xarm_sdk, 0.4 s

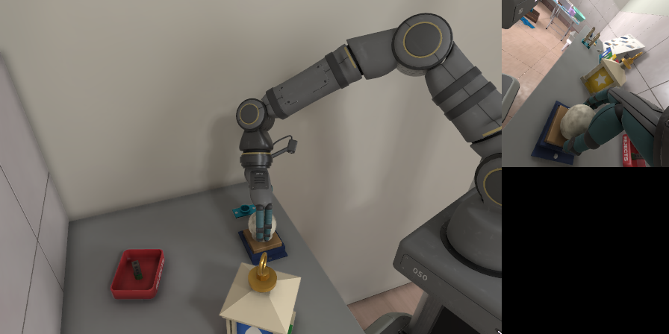R 340 -303 64, 0 0 -100, 57 82 0, 65, tips 12 1 105, 18 78 106, 4 78 105. Base. Camera 672 115 580, -48 -66 -58, -81 59 -1
arm.set_servo_cartesian([339.6, -303.2, 63.5, -179.9, 0.4, 144.9])
arm.set_gripper_position(681)
arm.move_thumb(12.5, 0.6, 104.8)
arm.move_index(18.0, 77.7, 105.7)
arm.move_middle(4.0, 77.8, 105.3)
base.move(0.0, 0.0, 0.0)

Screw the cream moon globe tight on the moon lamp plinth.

arm.set_servo_cartesian([338.5, -303.6, 63.0, -180.0, -0.3, 167.4])
arm.set_gripper_position(683)
arm.move_thumb(12.3, 0.8, 104.8)
arm.move_index(18.0, 77.5, 105.7)
arm.move_middle(4.1, 78.5, 105.3)
base.move(0.2, 0.0, 0.0)
